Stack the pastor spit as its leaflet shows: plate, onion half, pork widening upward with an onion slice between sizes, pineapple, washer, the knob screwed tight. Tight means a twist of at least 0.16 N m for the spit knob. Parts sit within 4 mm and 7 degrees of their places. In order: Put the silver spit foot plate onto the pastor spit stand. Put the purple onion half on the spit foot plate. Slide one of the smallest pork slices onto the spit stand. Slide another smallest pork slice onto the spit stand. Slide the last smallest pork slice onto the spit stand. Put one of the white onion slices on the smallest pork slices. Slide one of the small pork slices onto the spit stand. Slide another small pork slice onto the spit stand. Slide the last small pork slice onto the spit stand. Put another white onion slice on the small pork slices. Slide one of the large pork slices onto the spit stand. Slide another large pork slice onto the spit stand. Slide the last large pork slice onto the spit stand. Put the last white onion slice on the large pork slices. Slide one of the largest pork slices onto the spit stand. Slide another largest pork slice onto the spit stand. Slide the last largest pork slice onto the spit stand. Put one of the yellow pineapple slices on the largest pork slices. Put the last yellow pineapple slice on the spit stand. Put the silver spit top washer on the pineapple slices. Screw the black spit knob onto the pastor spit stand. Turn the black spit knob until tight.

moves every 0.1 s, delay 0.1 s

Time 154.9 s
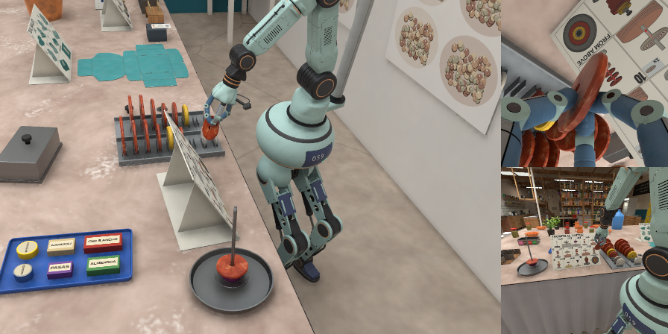C534 R480709625460591487428460444007t500485646i508505644m492505645e568599661

R520488448491488510500
R519488448490488509500
R519489447490488509500
R520488445489489508500
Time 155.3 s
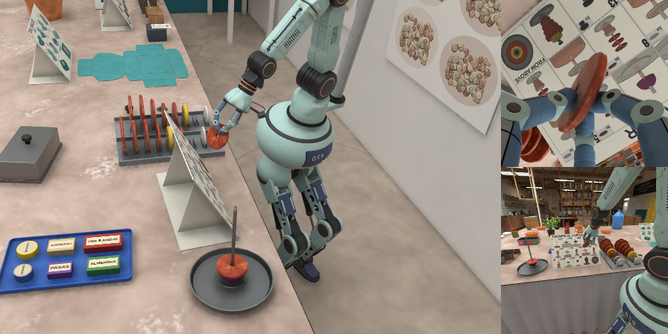C534 R488703602450581468447443438007t500485646i508505644m492505645e574599662

R521488442488489508500i500493498
R521488442488489508500
R520488441488490507500
R519487440487491506500
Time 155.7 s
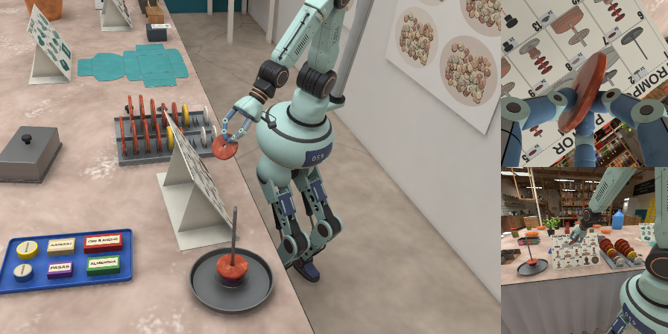C534 R496698578448567448465427441007t500484646i508505644m492505645e575600658

R517488440486491506500
R514489442485491506500
R512489442485492506500
R509490439484493506500
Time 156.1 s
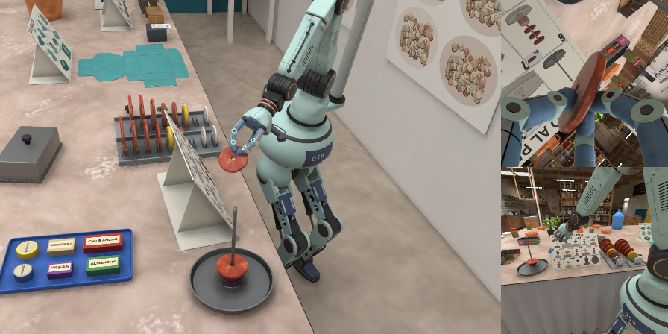C534 R503692551450550430480414453007t500484646i508504644m492505645e572603649

R505492439484494505500
R502494440484495504500
R500495439484495504500
R498498442484495504500
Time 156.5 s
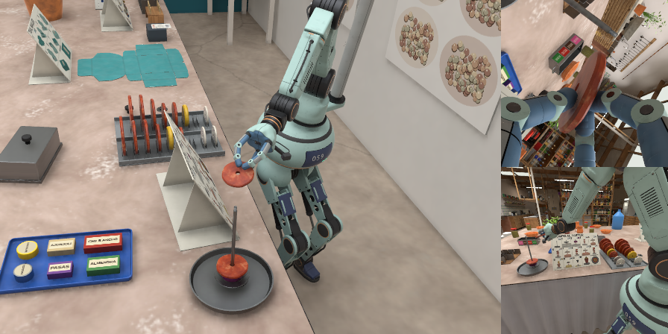C534 R506687525453529416490404472007t500484646i508504644m492505645e567611634

R498501447485496504500
R498503458488497503500
R498504469492497503500
R498503482495498502500
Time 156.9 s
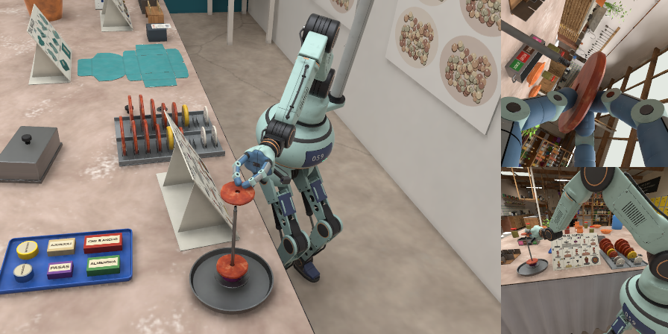C534 R506686501458509410497400492007t500484646i508504644m492505645e562624618

hold
hold
hold
hold
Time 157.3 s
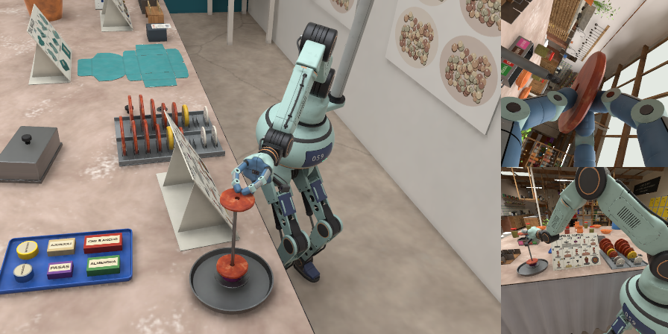C534 R506686497459504409498400496007t500484646i508504644m492505645e560628614

R499501500
R498501500
hold
hold
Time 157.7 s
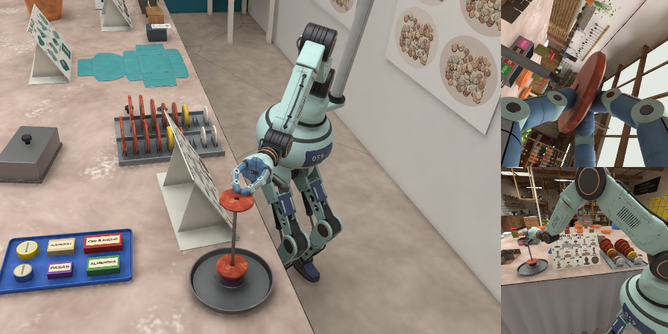C534 R505687497459504409498400496007t500484646i508504644m492505645e560629614

hold
R500501500
R500503500499500500500
R500505499498500499500
R500506499
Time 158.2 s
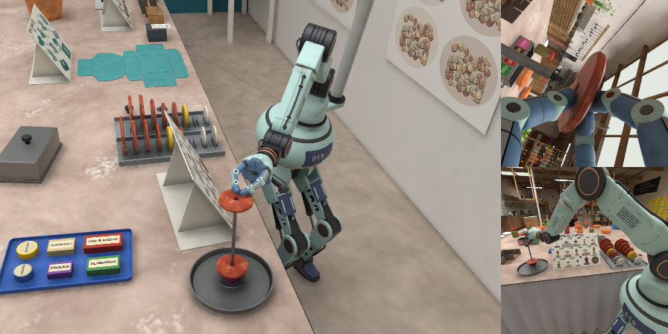C534 R505688497459503409498400497007t500484646i508504644m492505645e560630613

R500506500499500500500
R500506501
R500506500
R500505500
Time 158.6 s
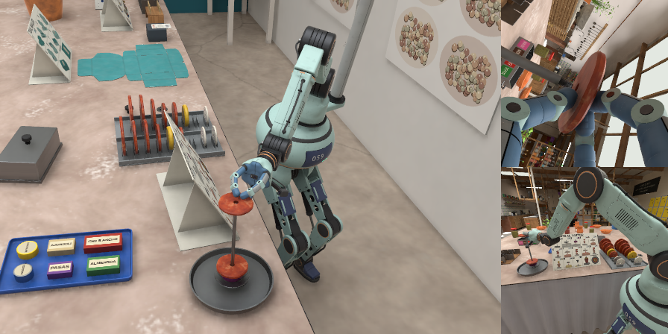C534 R505690497459502409498400498007t500484646i508504644m492505645e559631612

R500505500
R500506500
R500505500
R500505500
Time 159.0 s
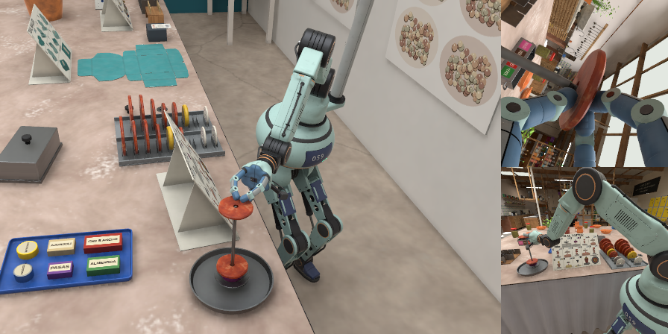C534 R505692497459502409498400498007t500484646i509504644m492505645e559632611

R500506500
R500505500
hold
R500500500
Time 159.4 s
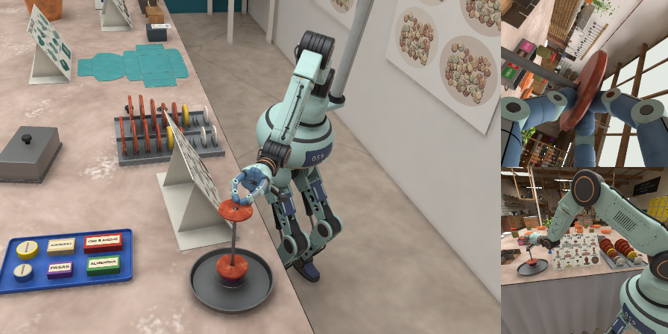C534 R505695497459502409498400499007t500484646i508504644m492505645e559634610

hold
hold
hold
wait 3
R500499500
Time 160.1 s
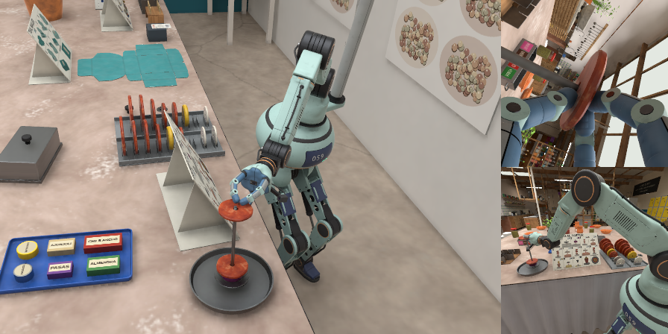C534 R505695497459502409498400499007t500484646i508504644m492505645e559634610

R500498500
hold
hold
hold
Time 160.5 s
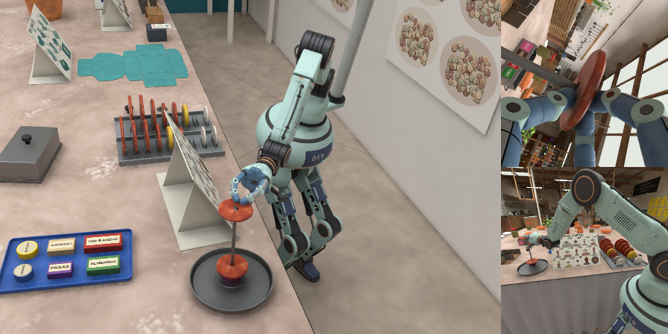C534 R505694497459502409498400498007t500484646i509504644m492505645e559633611

hold
R500499500
R501499500
hold
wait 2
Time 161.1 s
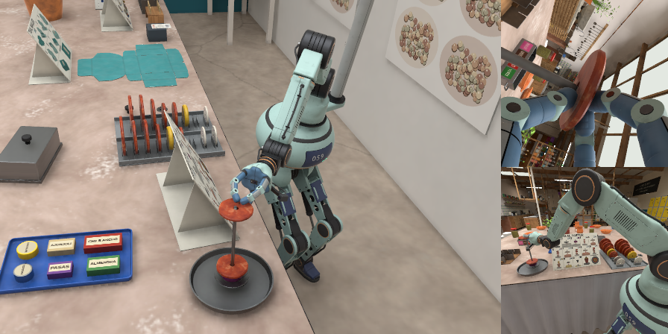C534 R505694497459502409498400498007t500484646i509504644m492505645e559633611

R499499501500500499500
R499499502
R499499502499500499500
hold
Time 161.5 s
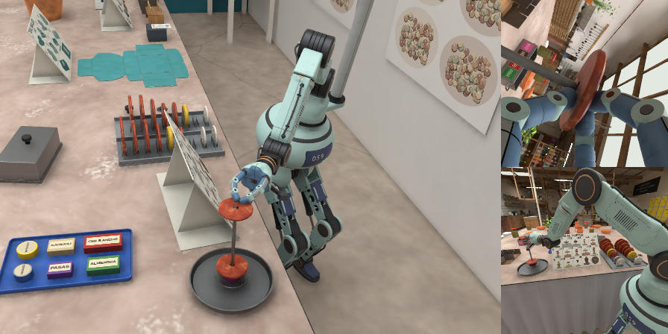C534 R505694497459503409497400498007t500484646i509504644m492505645e559633611

R499501500
R500503500
R500504500
hold
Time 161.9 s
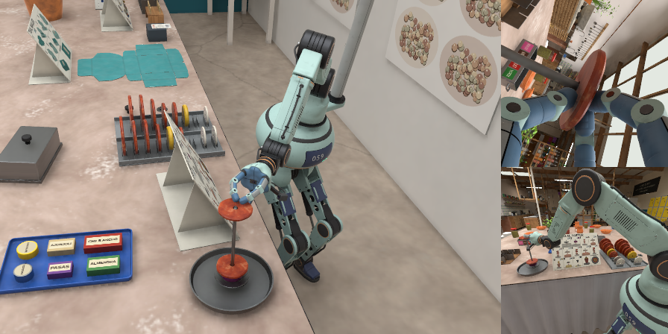C534 R505695497459502409496400499007t500484646i509504644m492505645e558633611

hold
hold
R500511500501500500500
R500524500502500499500
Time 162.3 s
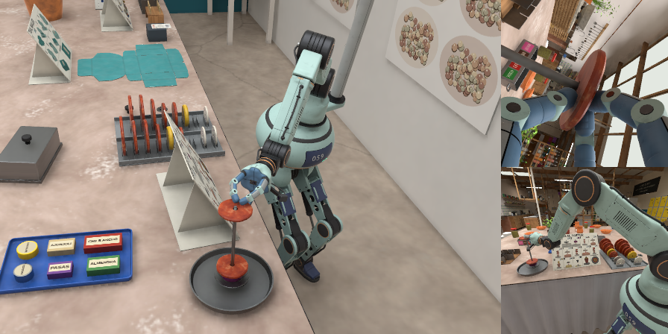C534 R505695497459502409496400499007t500484646i509504644m492505645e558633611

R500535500503500499500
R500543500504500499500
R500549500504500498500
R500549501504500498500
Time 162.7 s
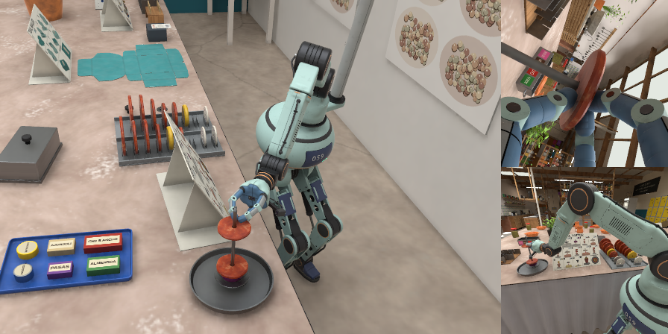C534 R504712497459508409494400494007t500484646i509504644m492505645e557641606

R501546501504500498500
R501541500503499499500
R500531500503499499500
R499522501
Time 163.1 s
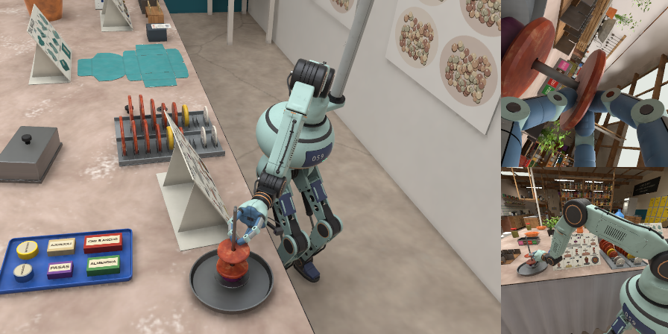C534 R505733497460514409492401488007t500484646i509504644m492505645e554654599

R500511501
hold
hold
hold
R500500499507500497500t500506497i500498499m500497499
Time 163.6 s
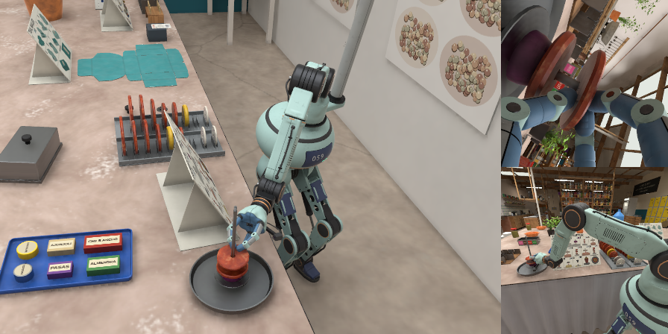C534 R505736497460515409492401488007t500484646i509504644m492505645e554656599

R500500499514500494500t500500501i499500500m501500500
R501499501517500493500t500498500i502501500m498501500
R501499502516500493500t500496499i504502500m496502500
R502498505510499495500t500492499i511505501m489506501
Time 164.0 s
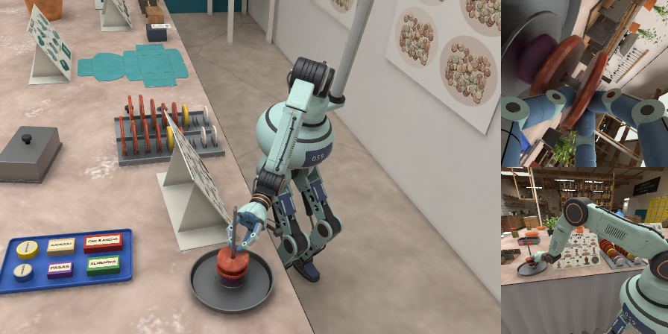C534 R505737497462532413485405472009t500482648i509505645m492506645e554650601

R503498508505499498500t500492499i510506501m489506501
R504501510i508505502
R505501511m495502501
R506502513t500501500
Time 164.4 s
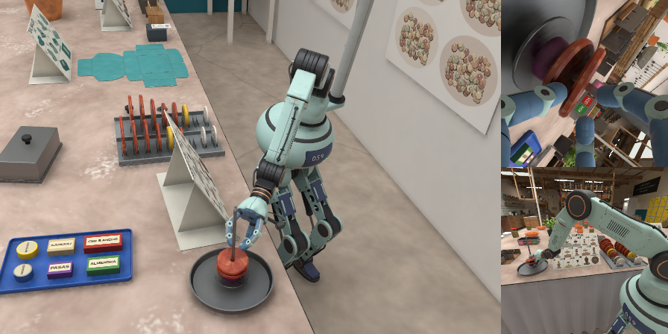C534 R506737500464542417481409462031t500473646i519511646m481511646e555645604

R507501515t500502501
R508500518
R509499524501501500500i501501500
R507494534505502500500t500501500
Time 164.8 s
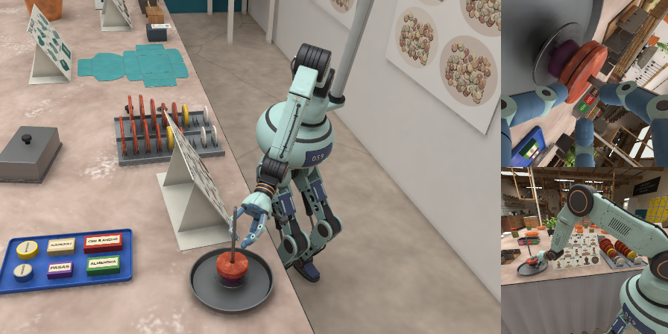C534 R509737507464542417481409462033t500475647i520512646m479512646e557641605

R502489543509502499500
R496487552512504498500
R490488558514506498500
R485490561514507498500
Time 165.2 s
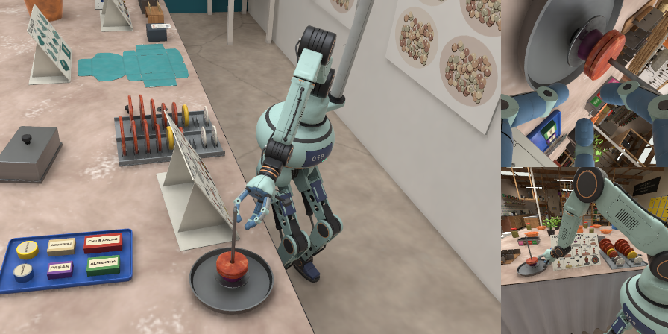C534 R510733529461554425477416451033t500475647i521512646m479512646e560624618

R482492560514508497500
R479494561514509497500
R478495560513510497500
R478496559512510496500
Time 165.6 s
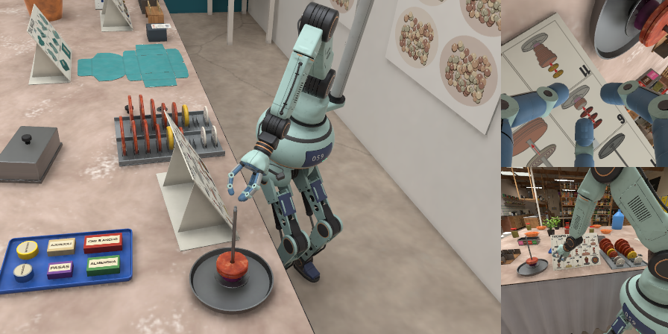C534 R503730556456569442467428439033t500475647i521512646m479512646e561614631

R477496560512510495500
R477497559512510495500
R476497560512510495500
R476497559512510494500
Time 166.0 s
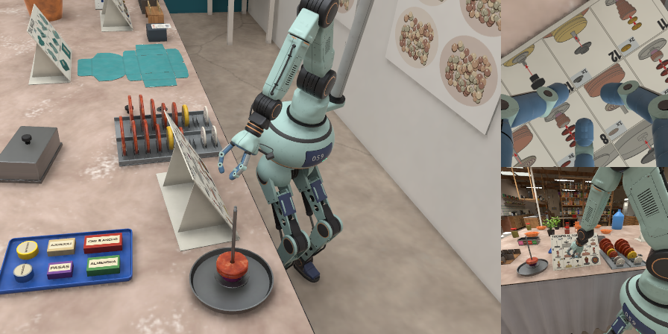C534 R495729580455579459455440434033t500475647i521512646m479512646e560609639

R476497559511511493500
R475497560510511493500
R475497561509511492500
R475496560509511491500
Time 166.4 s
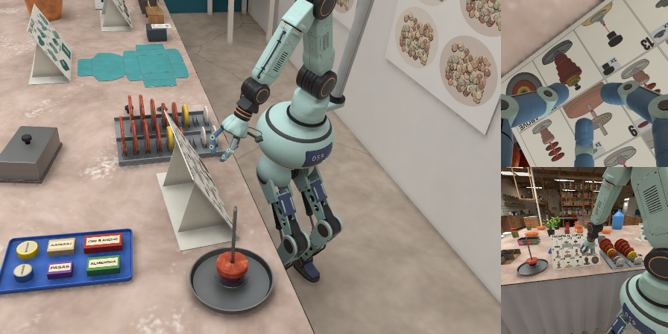C534 R486728605458588478440455434033t500475647i521512646m479512646e559605648

R475497558508511491500
R474498557507512490500
R473498556507512489500
R469499554505512488500
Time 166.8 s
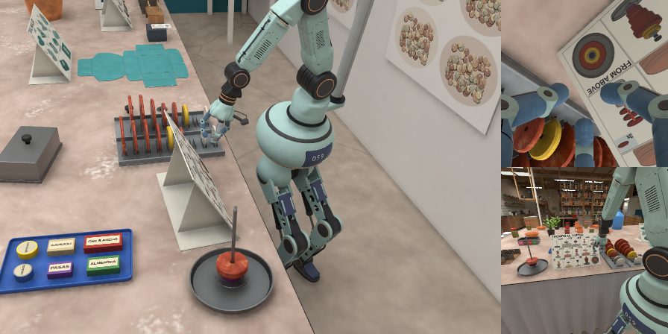C534 R477726631470595493424472441033t500475647i521512646m479512646e552604654

R465502551504513488500
R460507547502514488500
R456511542500514488500
R457514533499512491500
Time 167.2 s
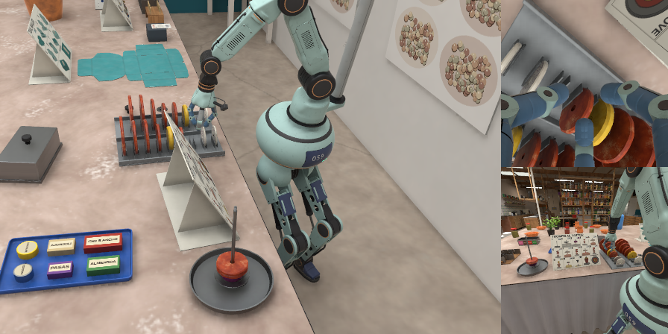C534 R463727654487599501411489456033t500475647i521512646m479512646e536608660

R461516524499510494500
R470514515500508496500
R479510509500506498500
R490505504
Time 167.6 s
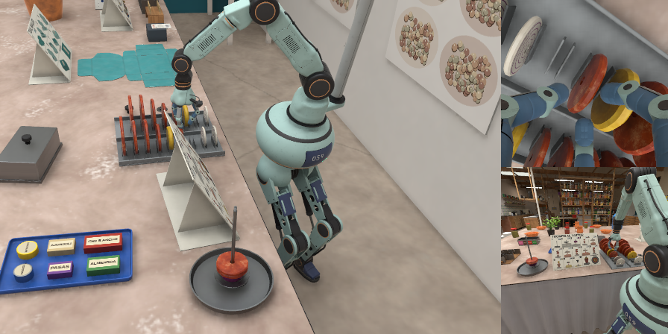C534 R447734665500600500404500471033t500475647i521512646m479512646e516619666

R497501501
hold
R500500499500500500500
hold
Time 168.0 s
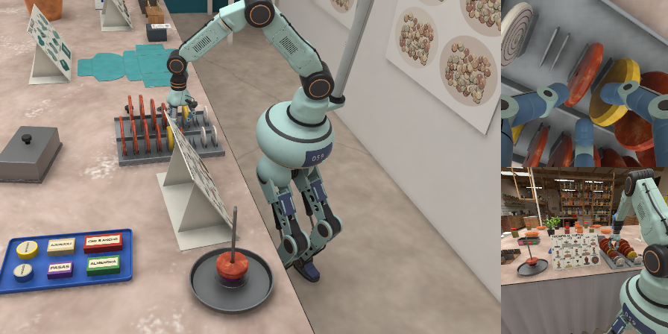C534 R444735667500600500404500473033t500475647i521512646m479512646e514621666

R500502500
R500511500
R500520500
R500522499
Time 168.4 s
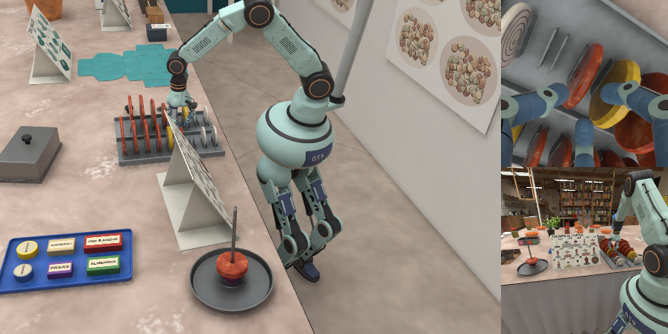C534 R444737666500600500404500473033t500475647i521512646m479512646e513622666

R500518499
R499510500
hold
hold
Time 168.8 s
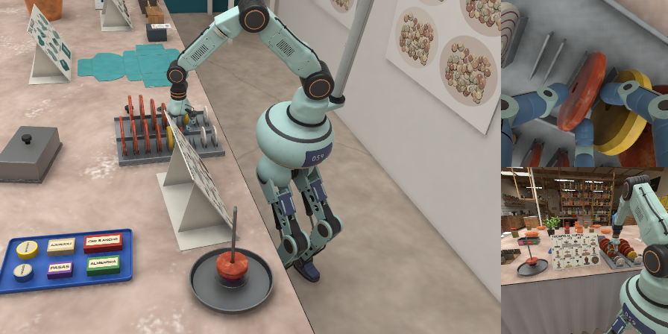C534 R444745666500600500404500473033t500475647i521512646m479512646e510625666

hold
Rt500506499i496498500m504498500
hold
Rt500505500i496498500m504498500
Rt500504500i496497500m504498500
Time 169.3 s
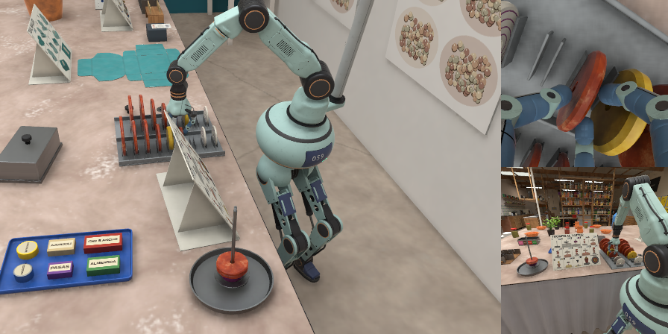C534 R444745666500600500404500473025t500481646i518511647m482510646e510625666

Rt500504500i496497500m504498500
Rt500505500i496497500m504498500
Rt500499500i495497500m504497500
Rt500499500i500500499m504497500
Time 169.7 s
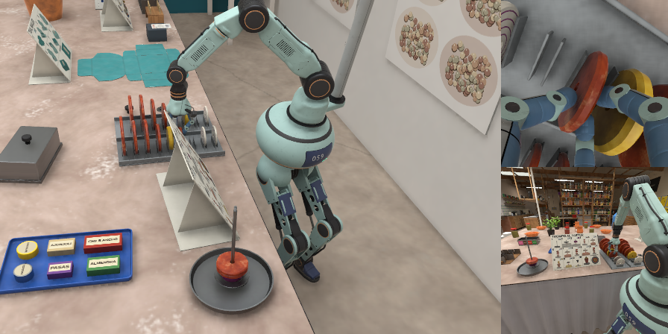C534 R444745666500600500404500473018t500484647i515509647m485509647e510625666

Rm505497500
Ri502501500m505497500
Rt500503499i498499500m502498499
Rt500506497i493496497m505496496
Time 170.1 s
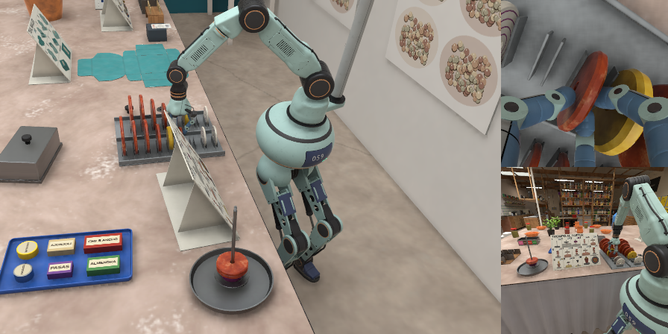C534 R444745666500600500404500473015t500482647i515508646m489507648e510625666

Rt500509496i489494495m508494494
Rt500509496i491494495m509493494
R501494500t500509496i495495497
R501483500i495495497m507494495
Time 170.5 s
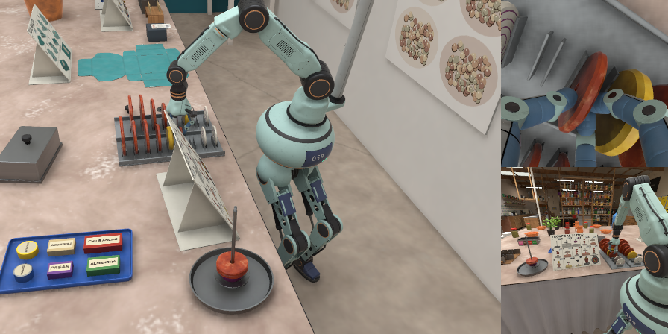C534 R444745666500600500404500473007t500484646i508506644m493506645e510625666

R504470498
R508459495500499501500i495496497
R517459486501496503500
R530464475502493506500
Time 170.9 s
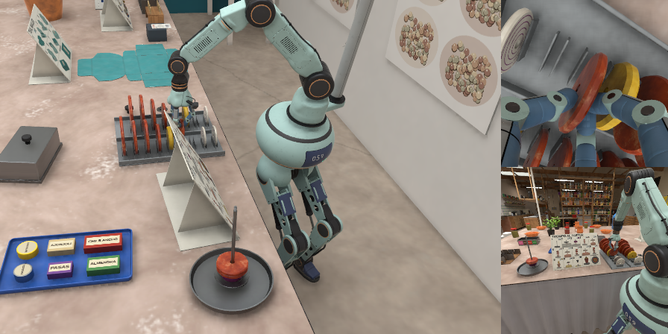C534 R447730665498600500404499472006t500485646i507506644m494506645e521616665

R539470466501491508500
R541474463500491510500
R539478460499490511500
R537481458498489512500
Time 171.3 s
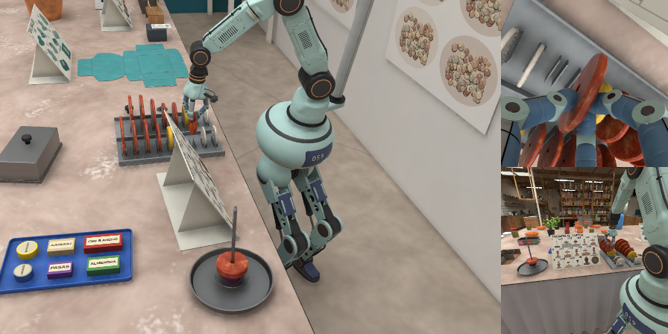C534 R461719651486599501409488461006t500485646i507506644m494506645e539606661

R535482455496488513500
R533483453494488513500
R530485451493488512500
R528487449492487512500
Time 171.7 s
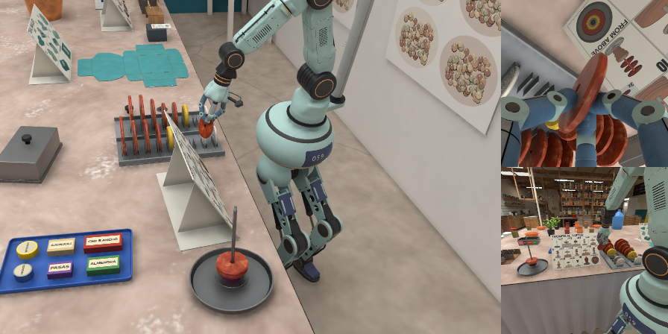C534 R475710631467594493421468447006t500485646i507506644m494506645e562600660

R525488449491487512500
R524488448490487511500
R523489447489488510500
R521489446489488509500
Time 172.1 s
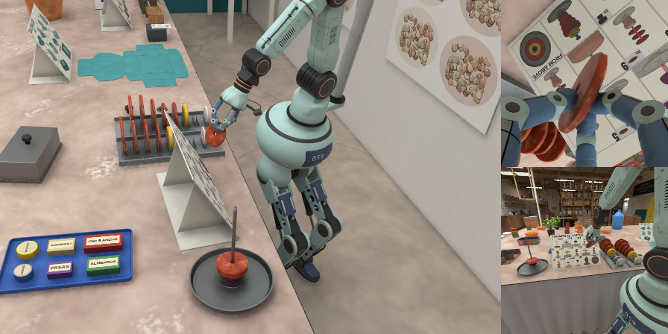C534 R487704605452583472443446438006t500485646i507506644m494506645e574599662

R521489444488488509500
R521489443488489508500
R522489441488490507500m505494497
R521489440487490507500
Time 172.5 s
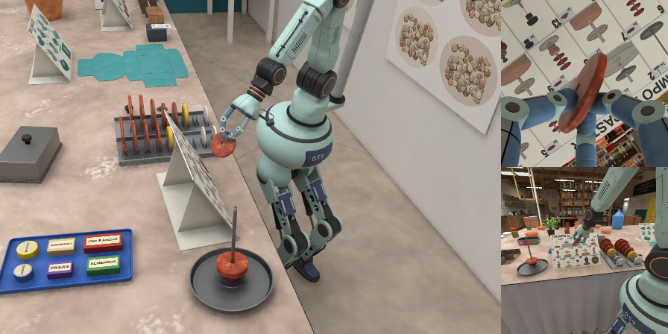C534 R495699580448570451461429441006t500485646i507506644m494506645e574600658

R519490440486490507500
R517490440486491506500m507494495
R514490441485492506500
R511490440484493506500
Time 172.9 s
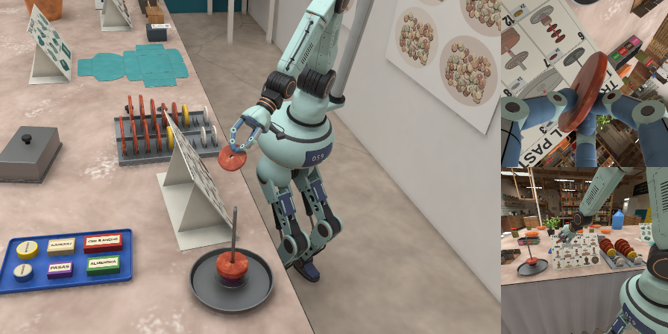C534 R503694554450553432477416452006t500485646i507506644m494506645e572603648

R507491441484493506500
R504491441484494506500
R501491440484494506500
R499492439483494505500
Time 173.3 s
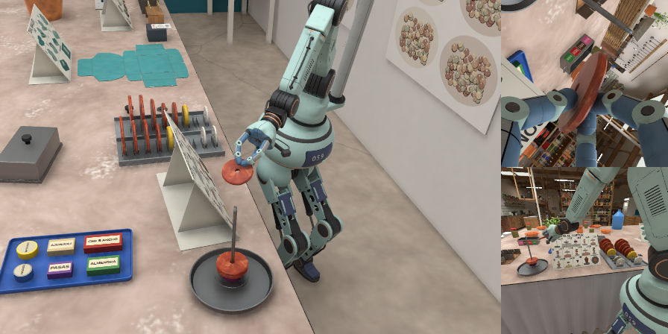C534 R506689531452534419487406468006t500485646i507506644m494506645e568609637

R498496443484495505500
R498499449486496504500
R498501459489497504500
R498503470492497503500
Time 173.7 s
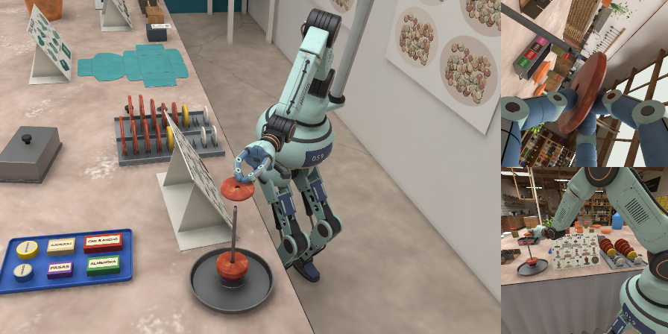C534 R506686506457511411496401489006t500485646i507506644m494506645e563622621

R498503482494498502500
R497502493
hold
hold
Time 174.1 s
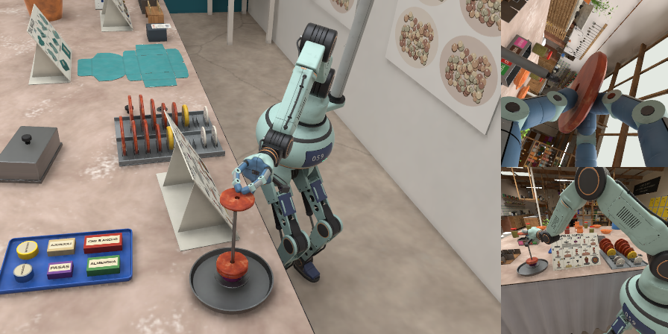C534 R506686497459502409499400498006t500485646i507506644m494506645e560629614

hold
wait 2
R499500500
hold
Rm505494496
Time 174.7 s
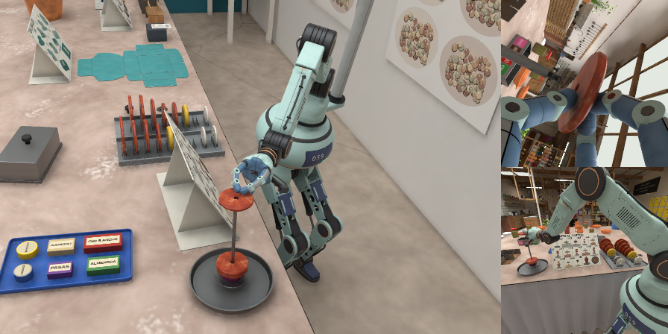C534 R505686497459502409499400498006t500485646i507506644m494506645e560629614

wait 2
R500501499
R500504499
R500506500
R500506500499500500500
